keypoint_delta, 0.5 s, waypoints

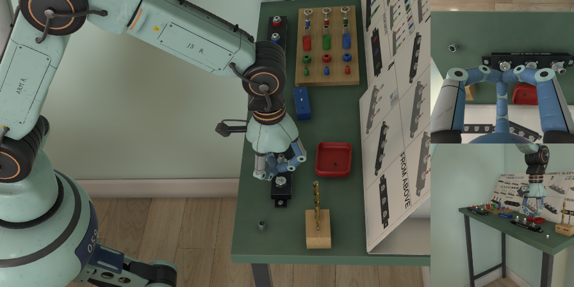R -16 895 810, 0 100 0, 60 0 80, 1, tips 0 -9 132, 7 4 132, -7 4 132. Camera 958, -11 70 71, 99 15 0

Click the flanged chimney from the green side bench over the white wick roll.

R505510506505501504499501496t500507495i491494492m509495493
